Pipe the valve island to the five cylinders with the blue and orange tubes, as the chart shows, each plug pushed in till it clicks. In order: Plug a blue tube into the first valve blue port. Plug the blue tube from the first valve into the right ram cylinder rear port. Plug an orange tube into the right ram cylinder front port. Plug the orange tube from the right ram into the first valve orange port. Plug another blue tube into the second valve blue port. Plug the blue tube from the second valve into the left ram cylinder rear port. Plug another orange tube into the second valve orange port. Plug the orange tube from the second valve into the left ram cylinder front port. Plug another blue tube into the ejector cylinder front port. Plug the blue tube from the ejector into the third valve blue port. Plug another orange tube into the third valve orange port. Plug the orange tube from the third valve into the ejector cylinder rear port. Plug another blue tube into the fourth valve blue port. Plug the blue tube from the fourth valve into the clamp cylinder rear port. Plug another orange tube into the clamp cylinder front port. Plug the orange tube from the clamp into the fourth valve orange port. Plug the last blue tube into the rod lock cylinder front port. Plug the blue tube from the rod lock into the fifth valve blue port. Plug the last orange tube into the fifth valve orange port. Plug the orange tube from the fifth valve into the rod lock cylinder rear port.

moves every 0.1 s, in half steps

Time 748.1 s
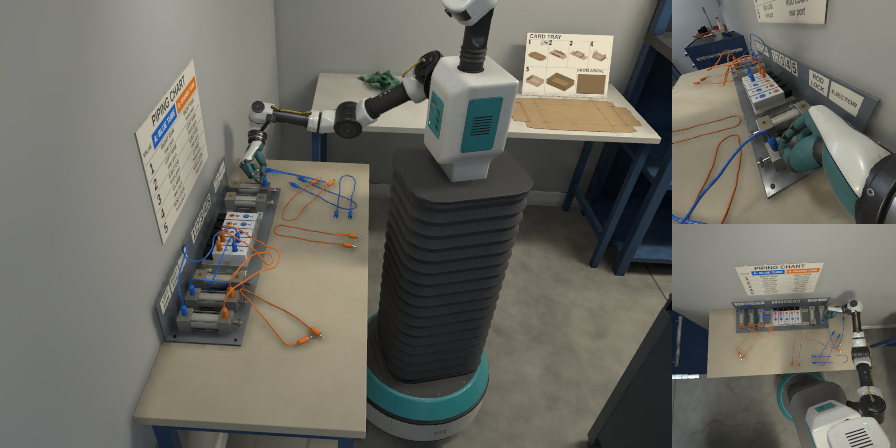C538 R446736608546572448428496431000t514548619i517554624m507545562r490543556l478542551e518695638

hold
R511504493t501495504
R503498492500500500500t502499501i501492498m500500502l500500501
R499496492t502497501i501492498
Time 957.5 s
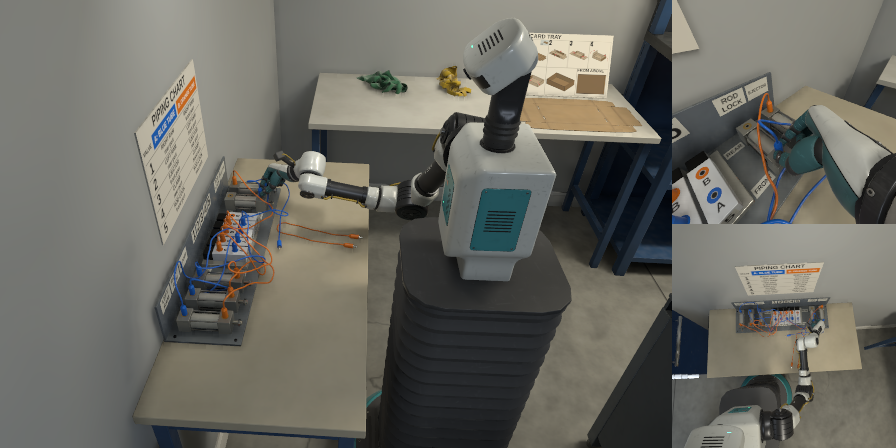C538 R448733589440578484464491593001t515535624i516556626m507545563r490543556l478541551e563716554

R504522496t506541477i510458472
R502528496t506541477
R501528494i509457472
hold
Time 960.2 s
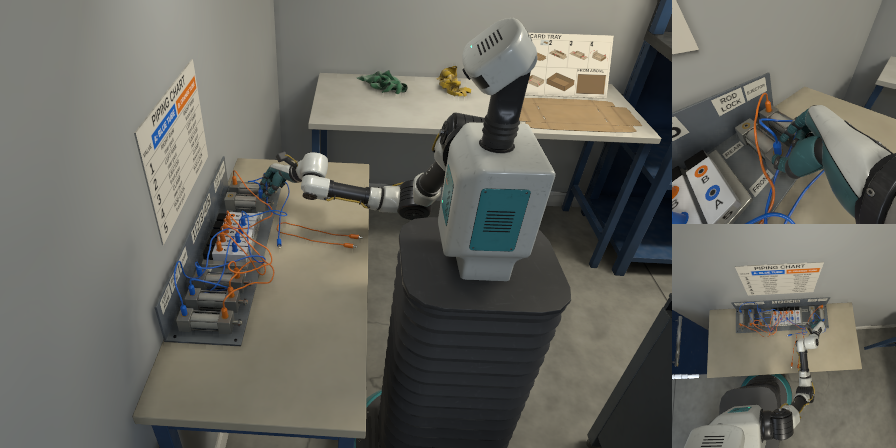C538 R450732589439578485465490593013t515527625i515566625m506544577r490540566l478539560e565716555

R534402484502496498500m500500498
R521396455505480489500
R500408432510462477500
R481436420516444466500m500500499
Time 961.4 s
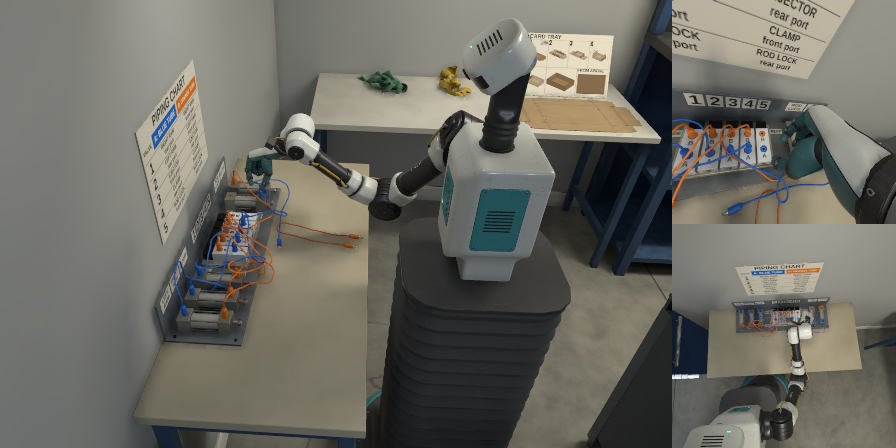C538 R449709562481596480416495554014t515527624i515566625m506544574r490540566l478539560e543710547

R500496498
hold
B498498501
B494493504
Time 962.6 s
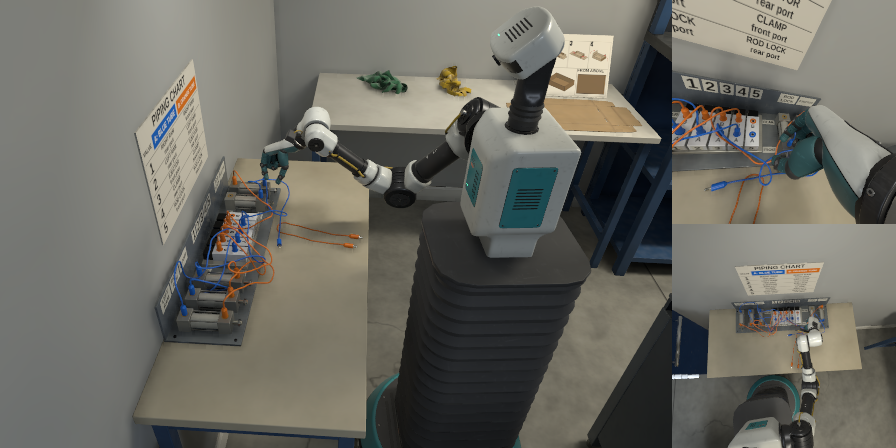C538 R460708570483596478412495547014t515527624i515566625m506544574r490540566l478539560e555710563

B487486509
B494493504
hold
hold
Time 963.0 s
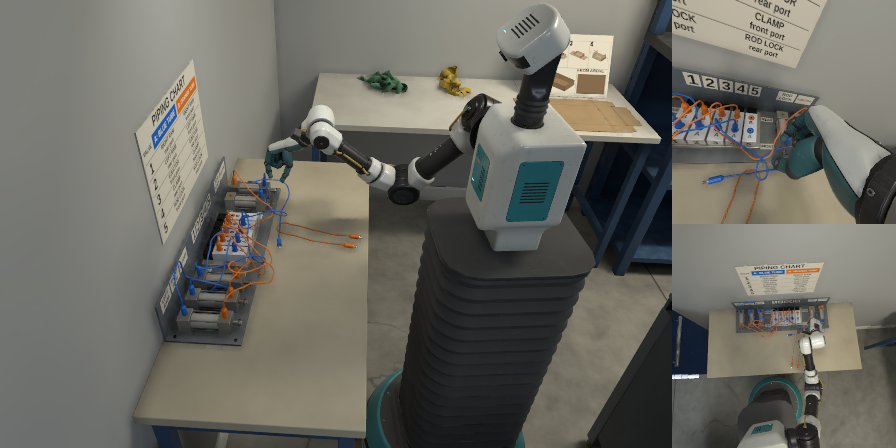C538 R462708572483596478411495545014t515527624i515566625m506544574r490540566l478539560e557711566

hold
hold
hold
hold
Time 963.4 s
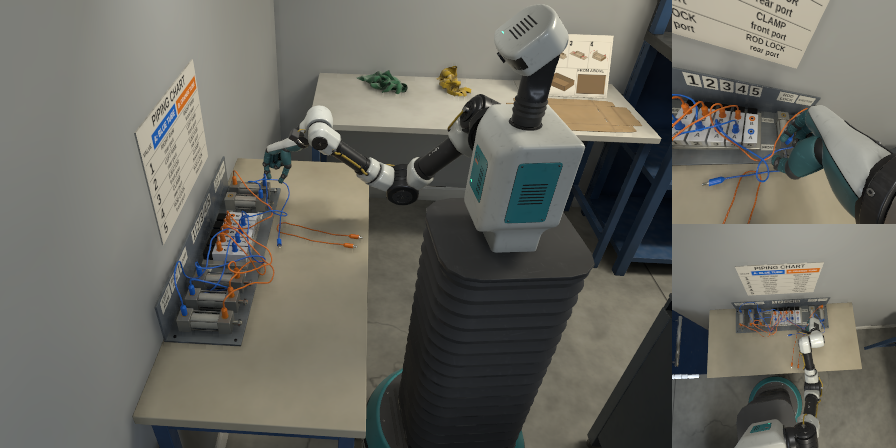C538 R462709572483596478411495545014t515527624i515566625m506544574r490540566l478539560e557710567

hold
hold
R501498494504494498500
R502502486509486495500
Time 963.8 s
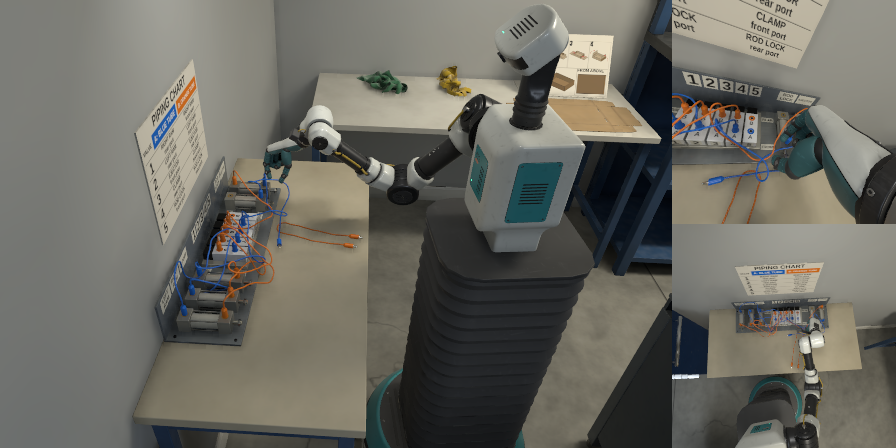C538 R462709571484596479410495544014t515527624i515566625m506544574r490540566l478539560e557710566

R504510463517470490500
R505520439527458487500
R508530411533448488500
R510540392537446490500
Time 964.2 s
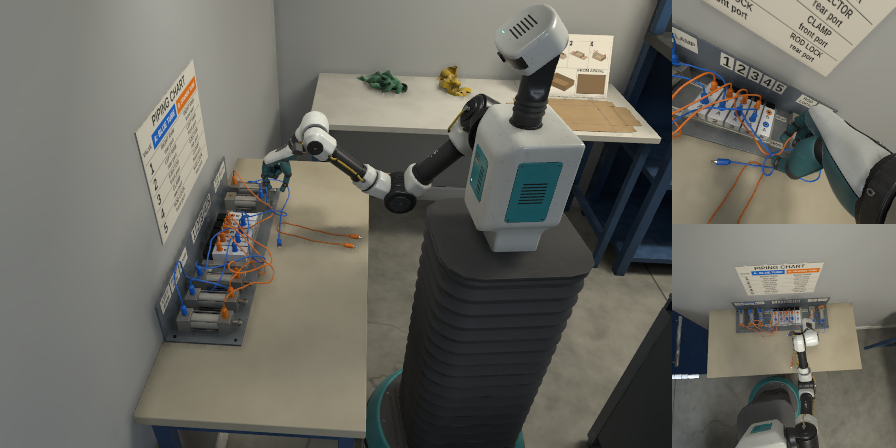C538 R463713562495600492402497519014t515527624i515566625m506544574r490540566l478539560e553712554

R513564398535450492500
R511584418530458497500
R509590451520470498500
R507580473512482501500
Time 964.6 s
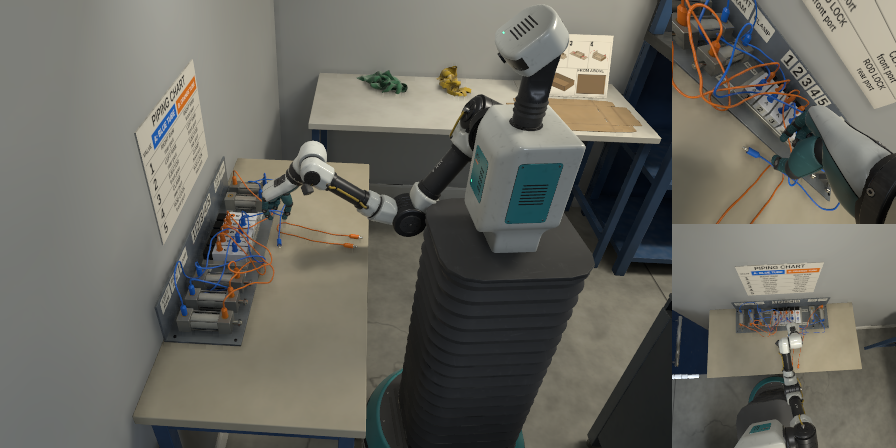C538 R465728546499599512401500489014t515527624i515566625m506544574r490540566l478539560e558716535

R505558487
R503536494
R502514496500500500500
R502504498
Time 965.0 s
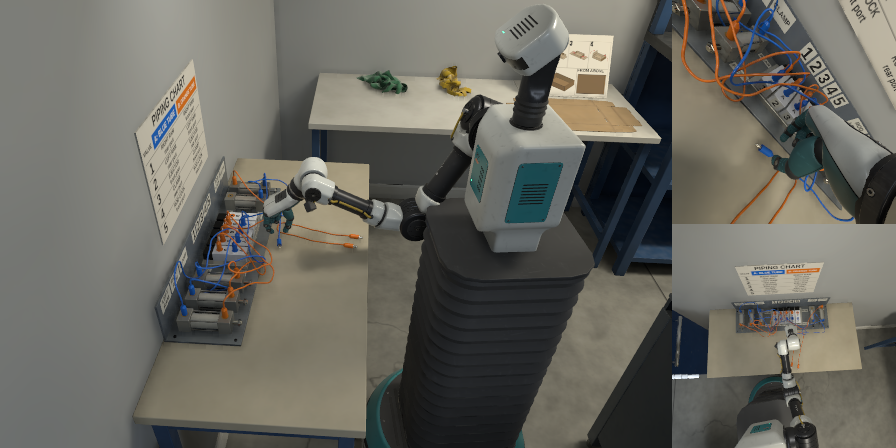C538 R465738544498599514401500486014t515527624i515566625m506544574r490540566l478539560e562718534

hold
hold
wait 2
R502508500
R500520500
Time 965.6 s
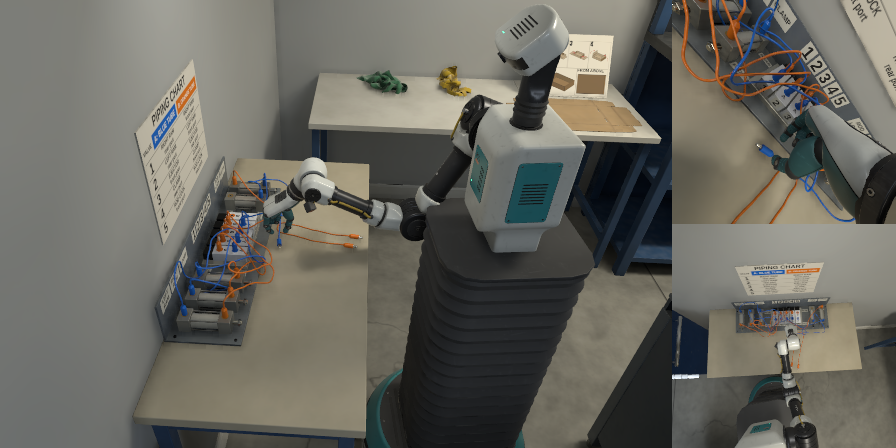C538 R465738545498599514401500486014t515527624i515566625m506544574r490540566l478539560e563718534

R500530502
R502532502
R502530502
R502524500
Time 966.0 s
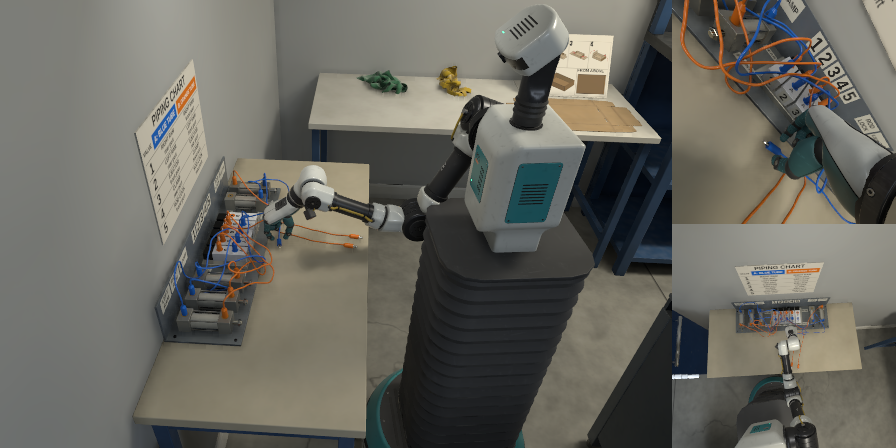C538 R465745545498599514401500486014t515527624i515566625m506544574r490540566l478539560e564719535

R502518498
R502514498
hold
hold
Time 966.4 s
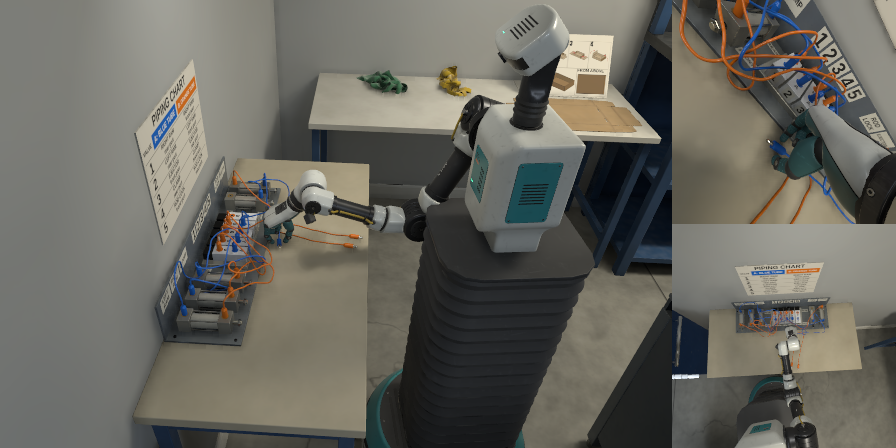C538 R465748545498599514401500486014t515527624i515566625m506544574r490540566l478539560e565719535

Rt500505500i500496500
hold
Rt500506500i500495500
Rt500505500i500495500
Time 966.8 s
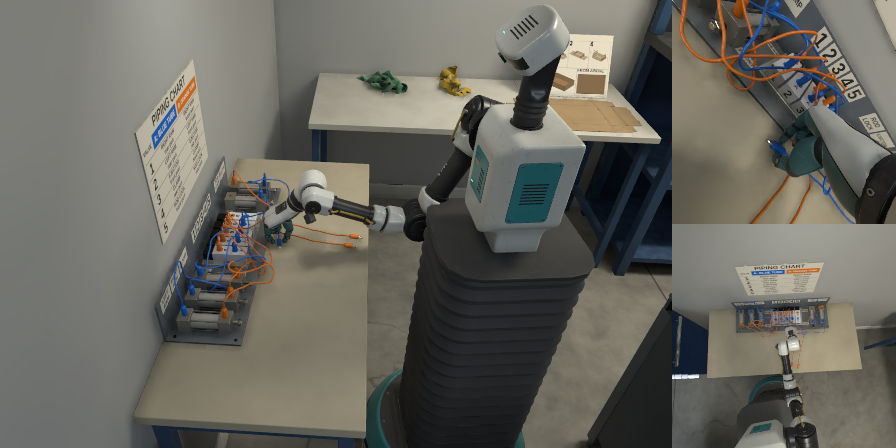C538 R465748545498599514401500486008t515530625i515563626m506544574r490540566l478539560e565719535

Rt500505500i500494500
Rt501505500i501494500
R504504498t500506500i501493500
Rt501506498i501492497r500500499
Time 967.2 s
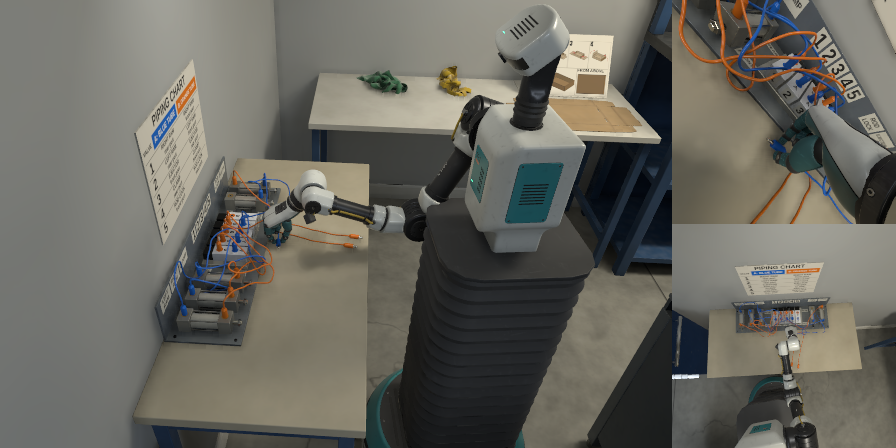C538 R464748545497599514401499486002t515534625i515560627m506544574r490540566l478539560e565719535

Rt502515494i503484493m500500497r500500497l501500498
Rt503523490i505476489
Rt503524490i505476489m500500497r500500497l501500497
Rm500500497r500500497
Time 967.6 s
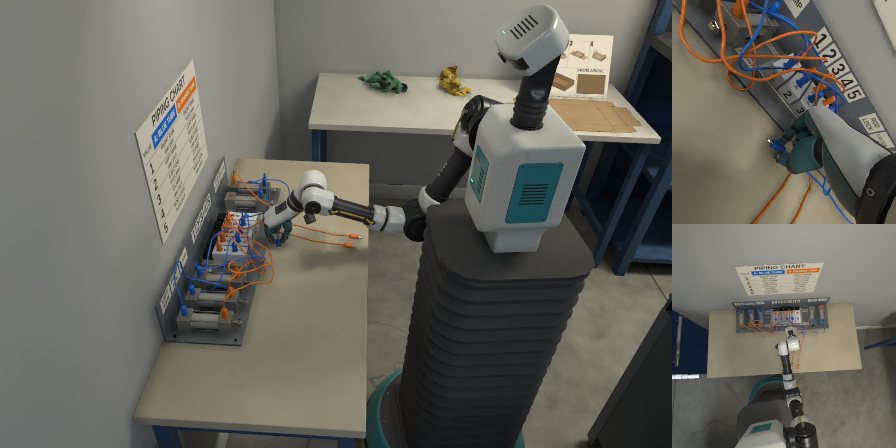C538 R464748545497599514401499486000t515536624i516558625m506544571r491540563l479539557e565719535

Rm500500497r500500497l501500497
Rm500500497r500500497
hold
Rm500500497r499500497l500500498
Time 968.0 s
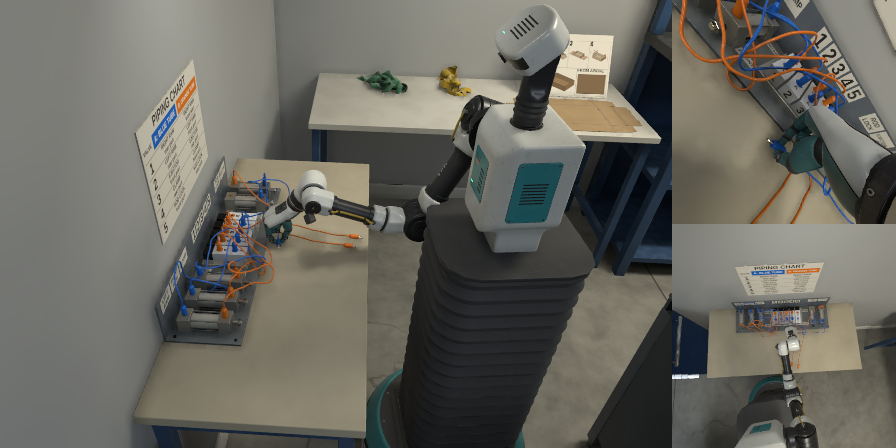C538 R464748545497599514401499486000t515536624i516558625m506544568r491540560l480539554e565719535

R508500499
R518494502m500500497r500501498l500501498
R533490508500496500500
R552488514500490500500m500501497l500501499
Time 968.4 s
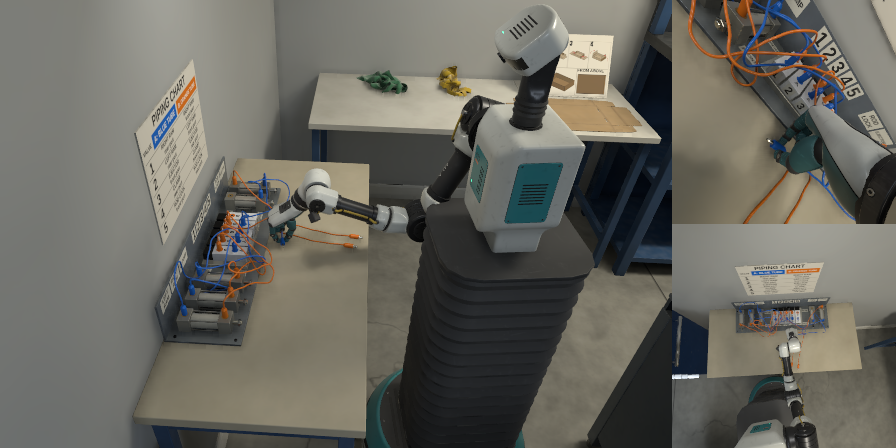C538 R468747546497599514401500484000t515536624i516558625m507544564r491540557l479540552e568720536

R564488517500482500500r499501499
R570490518500476500500
R571492522500468500500r499501499l500501499
R569494525500460500500
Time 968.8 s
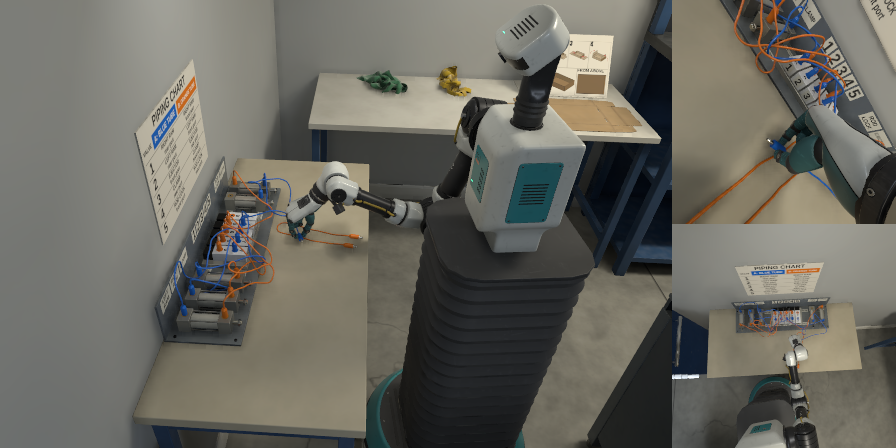C538 R482746551495599513406499466001t515536624i516558625m507545563r490541556l478541551e579724545

R565494527500454498500
R560494532500450498500r500502499
R554494536500446500500
R547494539500446500500
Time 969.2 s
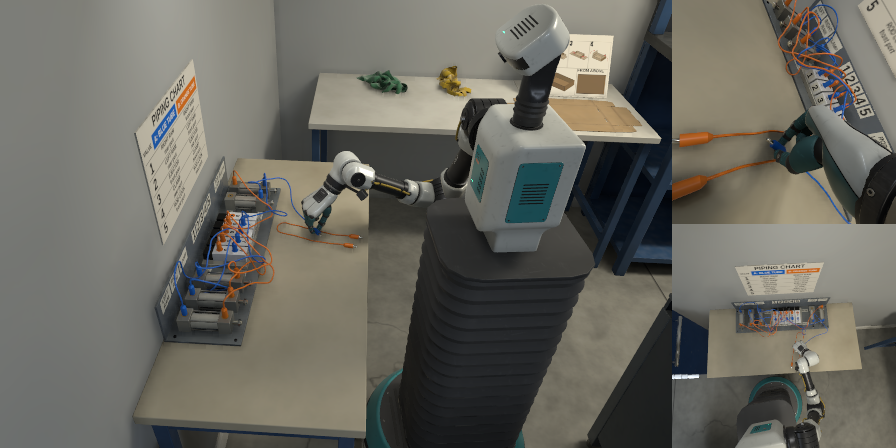C538 R493745557490599512423500436001t515536624i516558625m507545563r490543556l478541551e589722568

R541494544500446498500
R535496546498446498500
R532496549498448498500
R528496551498448500500
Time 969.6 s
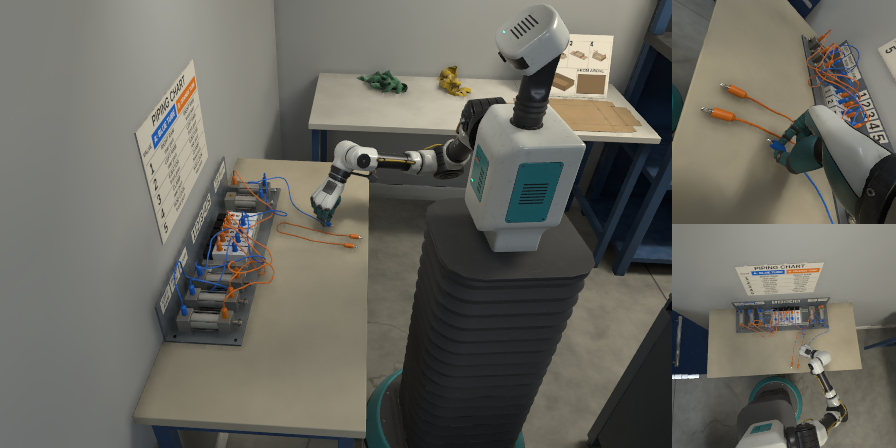C538 R501745567488599508451501413001t515536624i516558625m507545563r490543556l478541551e594707594

R528496553500448500500
R528498555500448500500
R528498555500448498500
R526496557498446498500
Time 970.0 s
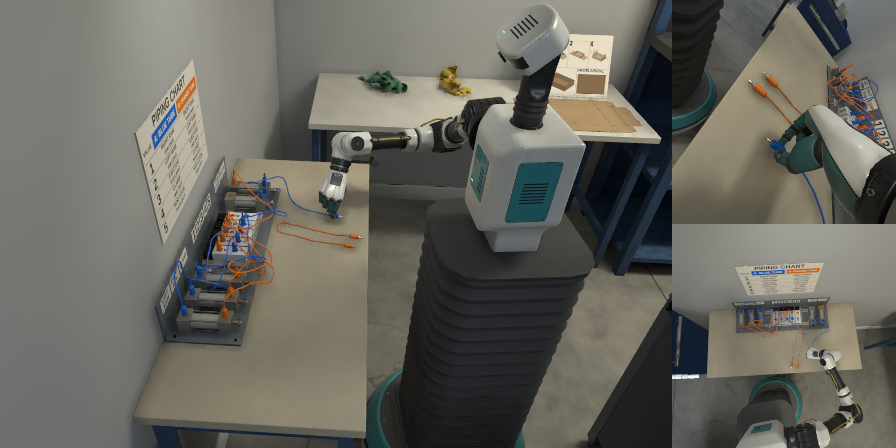C538 R506745578486599503485501401001t515536624i516558625m507545563r490543556l478541551e592692608

R525496560498448500500
R523496564500448500500
R519498566500452500500
R511498567500456498500
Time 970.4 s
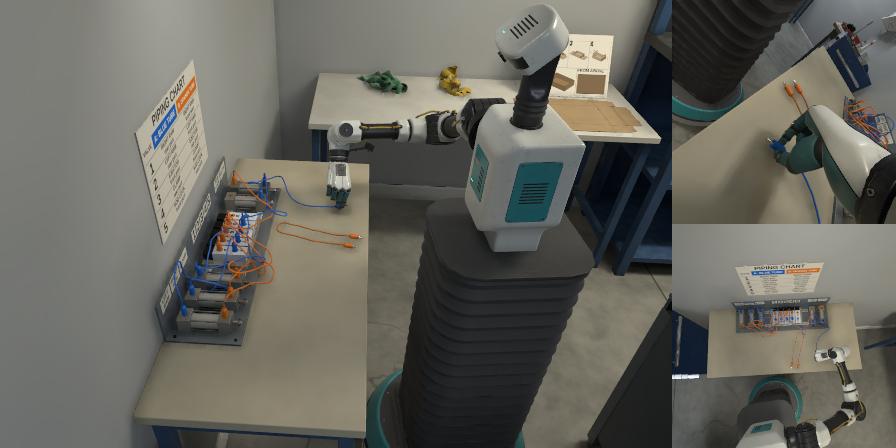C538 R511745591486599497520500402001t515536624i516558625m507545563r490543556l478541551e588687611

R508500570502462498500
R505502568502468500500
R504502570502478500500
R504502570502486500500
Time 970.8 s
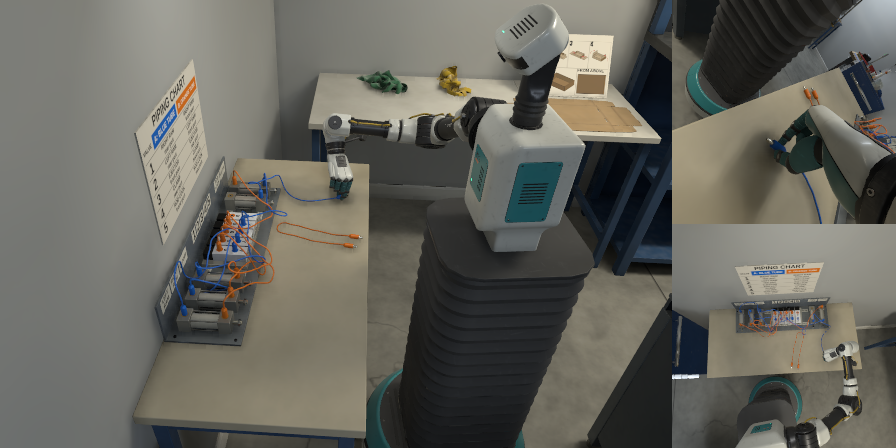C538 R511746605487599494538500408001t515536624i516558625m507545563r490543556l478541551e581689608

R504502568502492500500
R501502564
R500502554
R500502538
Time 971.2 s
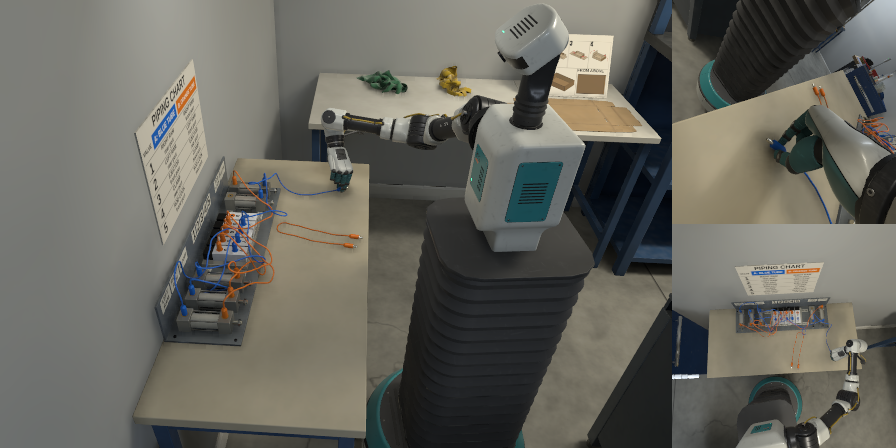C538 R511747617487599494541500409001t515536624i516558625m507545563r490543556l478541551e575688607

R502502520t502512496i502488496
Rt501500500i500499500
Rt500498500i500502500
R502496498t500496500i500504500
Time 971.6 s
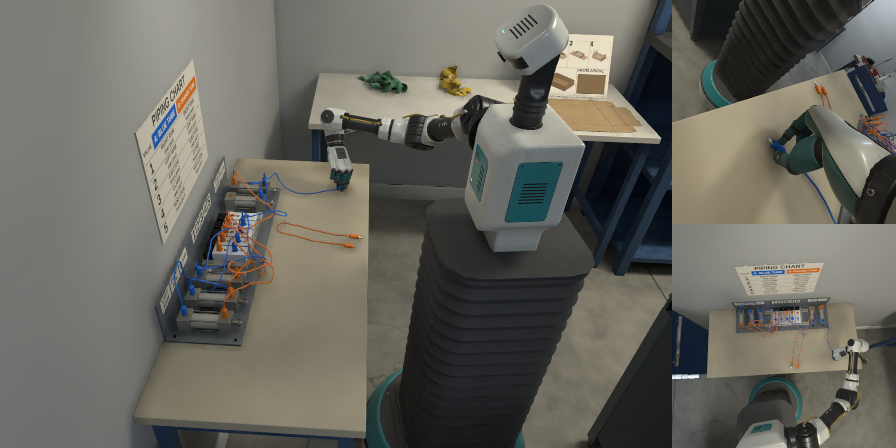C538 R511747619487599495541500409005t515533624i516560626m507545563r490543556l478541551e573688606

Rt500492499i500508499m500500502r500499502l500499501
Rt500493500i499507500m500497504r500498506l501497503
Rt500496500i499504500m500499505r500499504l501498505
Rm500498505r500497504
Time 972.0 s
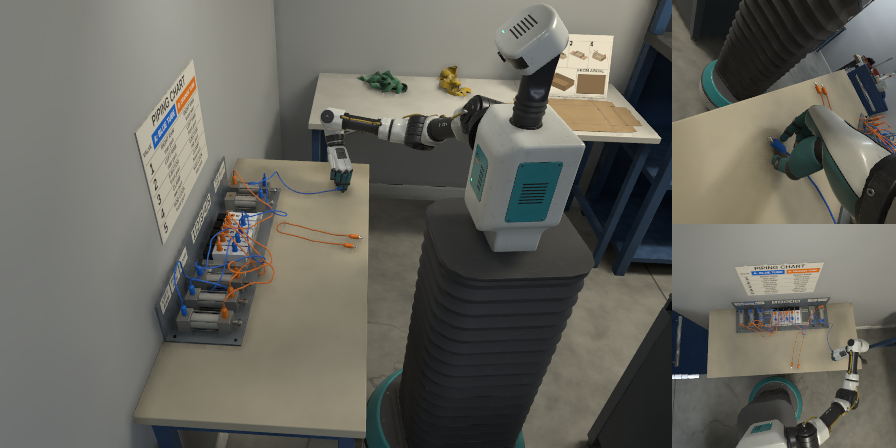C538 R511748619487599495541501409014t515527624i515568626m507543567r490541560l479539555e573688606

Ri500499500m500500507r500498504l500500502
Rl500500502
hold
Rm500501502r500500502l500500502
Rr500501502
Rl501500502
